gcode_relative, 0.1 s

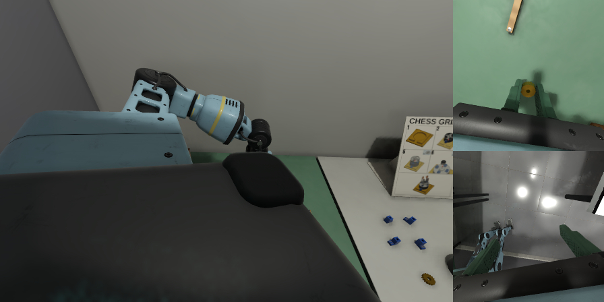R 351 -508 434, 0 0 -100, 0 -100 0, 110. L 335 499 76, 1 1 -100, -97 25 0, 24. Base. Head 70 40. Camera 79 80 624, 26 72 -64, 94 -34 0

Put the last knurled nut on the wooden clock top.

T2 G91 G1 X-15.5 Y15.4 Z6.3 A0.0 B-0.1 C5.9 S0.3
